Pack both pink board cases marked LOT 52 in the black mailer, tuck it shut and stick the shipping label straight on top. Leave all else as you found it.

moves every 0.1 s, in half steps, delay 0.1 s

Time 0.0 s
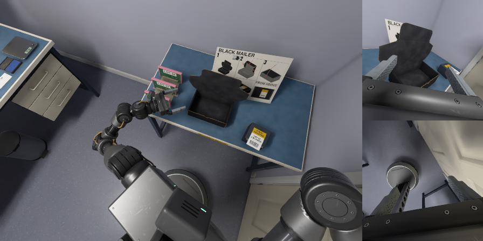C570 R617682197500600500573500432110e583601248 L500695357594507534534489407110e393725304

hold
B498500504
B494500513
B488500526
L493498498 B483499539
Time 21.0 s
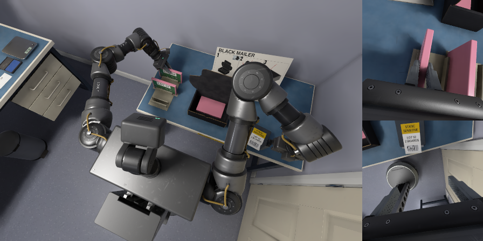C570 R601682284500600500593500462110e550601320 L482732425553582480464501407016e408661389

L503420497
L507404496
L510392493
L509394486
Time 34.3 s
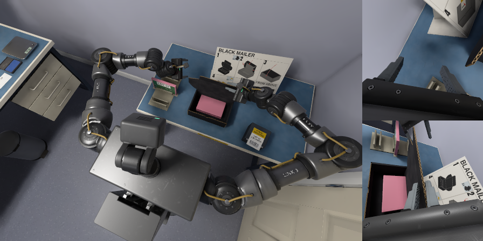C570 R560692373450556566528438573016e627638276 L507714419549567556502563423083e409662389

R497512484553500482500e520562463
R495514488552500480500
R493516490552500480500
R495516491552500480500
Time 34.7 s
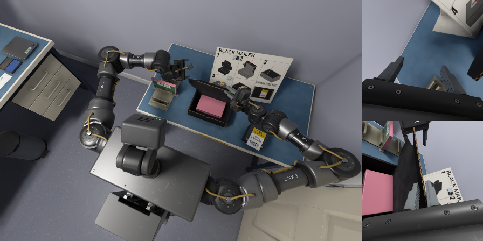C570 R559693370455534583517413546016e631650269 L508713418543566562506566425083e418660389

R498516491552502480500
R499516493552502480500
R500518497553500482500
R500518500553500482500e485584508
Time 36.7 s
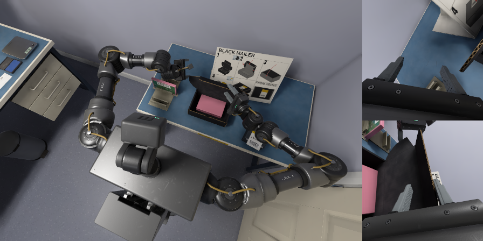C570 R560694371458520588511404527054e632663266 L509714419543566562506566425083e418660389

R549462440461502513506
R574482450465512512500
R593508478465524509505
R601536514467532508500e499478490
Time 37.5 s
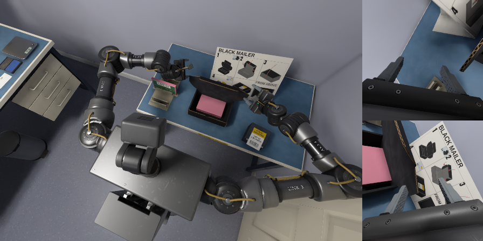C570 R592699369478554581540429558076e633647255 L509714419543566562506566425083e418660389

R588558545476540500508
R555558550482538492500
R520556552491534484500
R499534535497522484500
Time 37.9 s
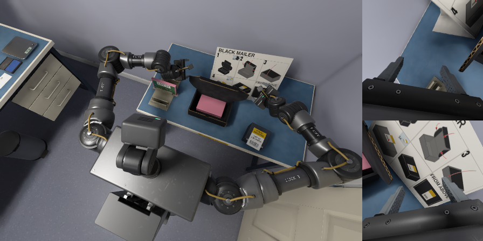C570 R607710378501565576554436555084e631645268 L509714418543566562506566425083e418660389

R495514515
hold
hold
hold
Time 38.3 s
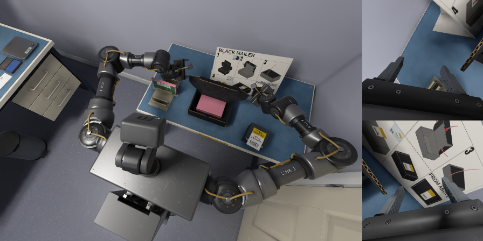C570 R607713381509566575554434552084e628646277 L508714419543566562506566425083e418660389

hold
hold
R500500503 L496500501
hold
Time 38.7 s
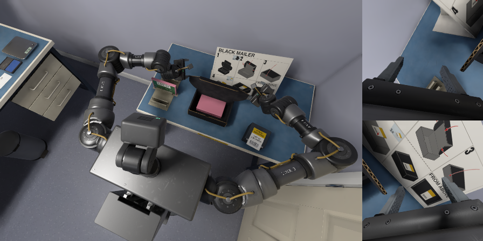C570 R606713381509566575554434552084e628646277 L508714419543566562506566425083e418660389

hold
hold
hold
R485500486 L502500482
R470502473e502494493 L506500462500500500503
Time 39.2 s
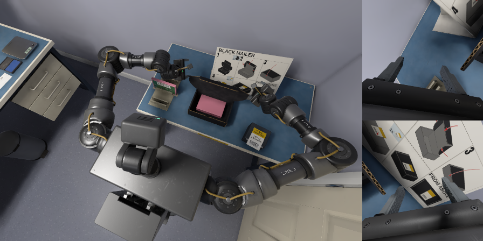C570 R607713381509566575554434552084e628646277 L508714419543566562506566425083e418660389

R464500460e504492486 L504500448
R464500454499500501506e504492486 L500500441500500500507e530474500
R460500458e502496490 L502500442e537458499
R449498467501500501511e498492504 L515498441497500500505e553448493
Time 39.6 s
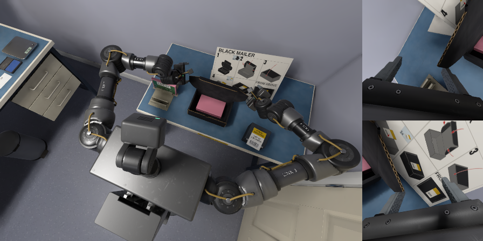C570 R601714374509566575554434552084e629645274 L508714410543566562506566425089e422658389

R439498480501500501500e490490522 L530496444e567446491
R441502491500498503500e487492533 L540500451499502499500e567452488
R440504502500486506500e493502519 L546500461497514497500e530480495
R440504508500472508500 L549502467495528494500
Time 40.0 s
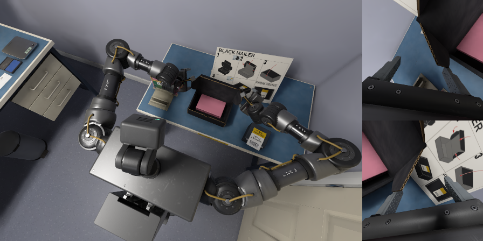C570 R591713369509566575553434553095e628643277 L512714399543566561505566425094e433648388

R451504511500458508500 L542502475493542493500
R463500512500450506495 L535500485495550494495
R470498508501444504500 L526498487496556496500
R474498504503442503486 L522498486497558497486
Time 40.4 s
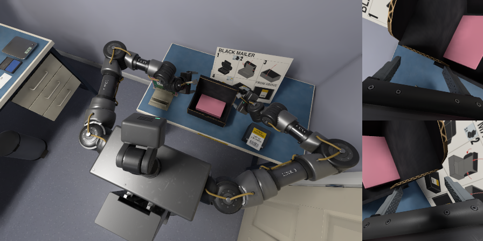C570 R581714371487567573541437565095e629646275 L521714394558567546487563424094e425654389

R476500500501442501500e503506495 L518498484500560497500
R479498497501446501500e497498508 L515498484500556497500
R486498499501466501500 L509498489500536497500
R494500500500486500500
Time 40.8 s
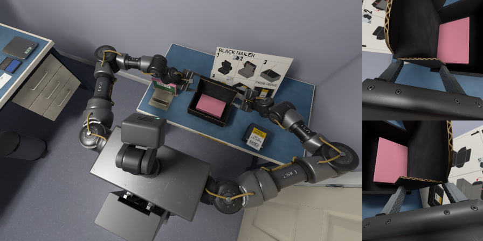C570 R576714371459566563513436576081e630648273 L524714391572567519459563434081e413660389

L502500496501504499500
hold
R499500499
hold
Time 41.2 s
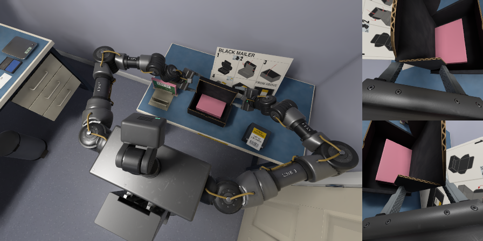C570 R575714371455566560508436577081e629647274 L525714390574566514455564438081e412660389

R492500488501496501481 L499502493500510500482
R483502467500486500500 L498502480501530501500
R476504449497480503471 L492504464499538501471
R474506440494482508500 L482506449490532501500
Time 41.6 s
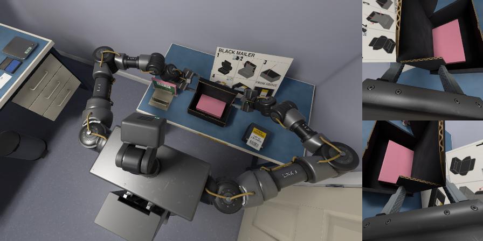C570 R574714368452566558505436577074e630648273 L525714389575566508450564442068e411661389

R475512439489484512500 L474514440484520501500
R478524439487488512500 L471522443482514500500
R482532444485490511500e504510486 L470532449481510503500
R485540447485492511500e505514485 L470540454480508505500
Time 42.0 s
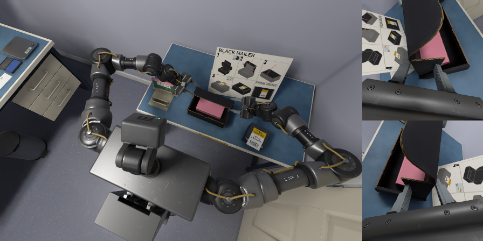C570 R569716357442566548500441581052e632650267 L520716379574566490440559446052e406663388

R487544455485494511503e502516493 L474544459483506505503e485524495
R485550460487494509500 L481550461483504505500e492524497
R487540471490496507500 L489538470489504502500e497520497
L494524484494502503500
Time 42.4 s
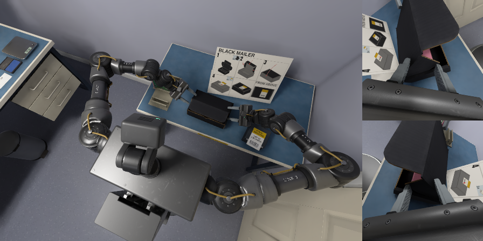C570 R566725347435566539500449586056e632653266 L515725370572566478436550442055e404668388

R497506497
hold
hold
hold
hold
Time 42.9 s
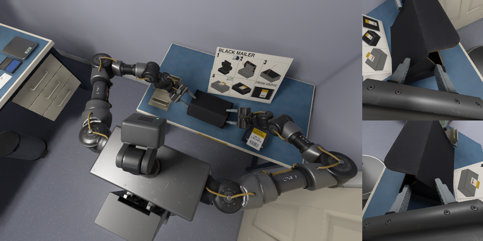C570 R565728345434566537500451587055e632654266 L514728368571566476435548441055e404670387

hold
hold
R500498497
hold
hold
R500500500
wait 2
L484468485506498497500
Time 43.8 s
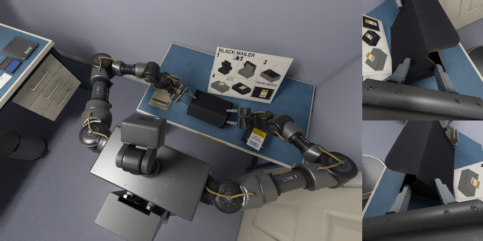C570 R565728345434566537500451587055e632654265 L514728368571566476435548441055e404670387

L473436470513496496500
L488420457520494495500
L518426449523492496500
L553446445521492497500
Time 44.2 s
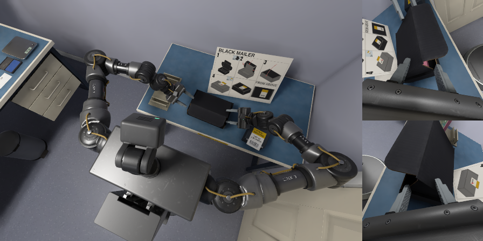C570 R565727345434566537500451587056e632654265 L511716362573566485438555444055e400664387

R505500503 L574468445517492498500
R516490521497500500500 L585482445513492499500
R530480543497502497489 L587488447513492499500e642462497
R541486573491504490500 L586498450511494501500e640468485
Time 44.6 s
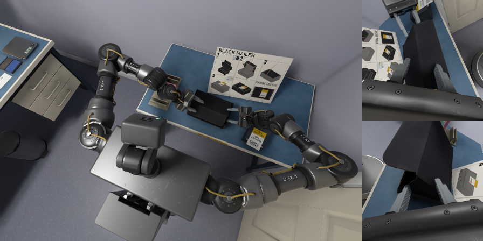C570 R567726348434566536500452588055e632654266 L526709350575566497442562448055e420657389

R549502593484506485479 L579508459510494499500e622486480
R552512606480508480500 L554512476e577500484
R545516607481510479495 L523510496
R509526600484508482500 L503510506
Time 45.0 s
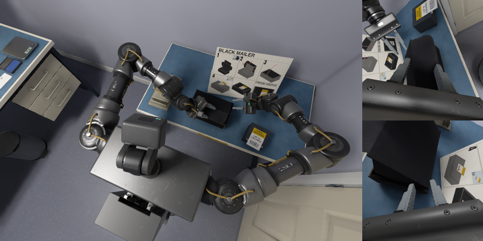C570 R578726366443576531499462592031e627648282 L540711343575566503444565450055e443652386

R469534592489506488500 L500506506
R437544580 L501506504
R424548568e443530578 L503508506
R429544537 L504508504
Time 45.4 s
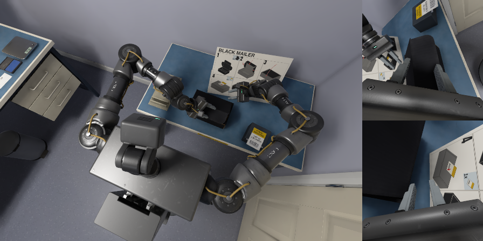C570 R571733384449582528500468595031e615650303 L540712344575566503444566449055e444654386

R443536508 L505510506500500500503
R468520497 L506514513
L512518522
R500502500 L513522529
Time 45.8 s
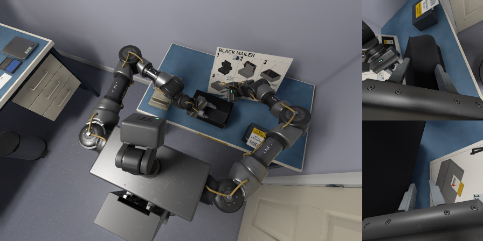C570 R561739386450582528500468595031e609654310 L541714346575566502444565449058e443657386

L514524531500500500486
L510526529
L506532522503500500483
L500536508
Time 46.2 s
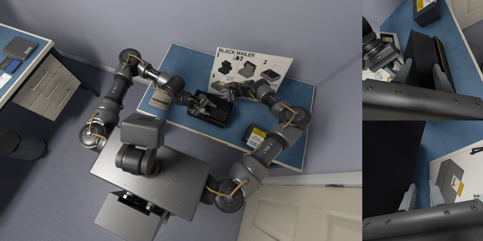C570 R561739386450582528500467595030e609655310 L543719351575566502444565449042e441662387

L496538498501500499497
L492538491
L492536488501498501500
L495526491
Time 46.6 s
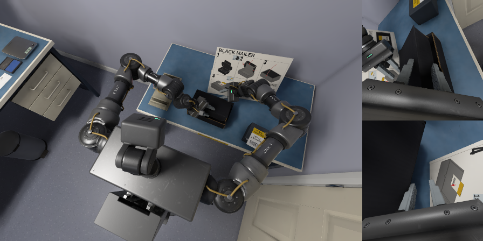C570 R561739386450582528500467595030e609655310 L542726350575566502444566450040e439669386

hold
hold
hold
L495502494484486501500
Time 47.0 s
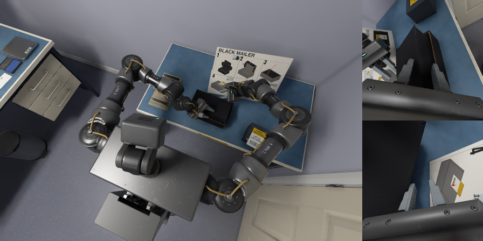C570 R561739386449582528500468595030e609655310 L542728349575566503444566449040e440671386

L491504490469472498507
L489506485460466498500
R501494499 L490506482459464499516
R523462496 L491512478459464499500
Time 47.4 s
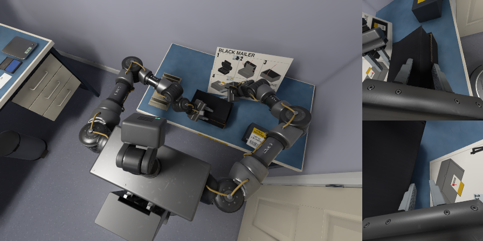C570 R561740386449582528500468595031e609655310 L540729347575566503456553428051e439674386

R545432487501500499500 L494522476462468499503
R551442455513504496500 L496532477472476498500
R543472422524506497500 L498534483483484499500
R541490402531508496500e584504366 L499534490
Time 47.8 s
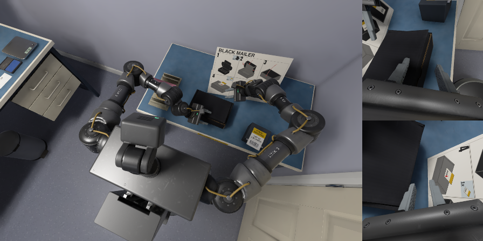C570 R569730381452581533501463593031e615649303 L539733343575566503473535410058e439680384

R541490399533508498500 L500532494e495524494
R540492400533508498500 L499522499499500501500
R538492402531508496500 L496506501499500501497
R538492402533510495500 L497476505
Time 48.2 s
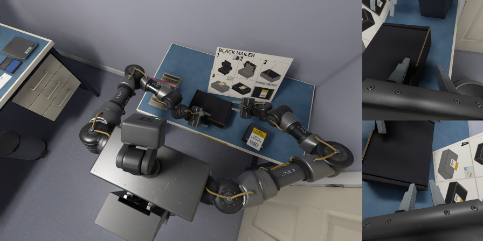C570 R577728360456572553505443582031e630651274 L539738342575566503474533409058e438685383

R540492397533510495500 L495454515496498501484
R540490397533508495500 L484448539489494502500
R538488399531508496500 L471456564481488503485
R538490402531508496500 L463462582479486503500
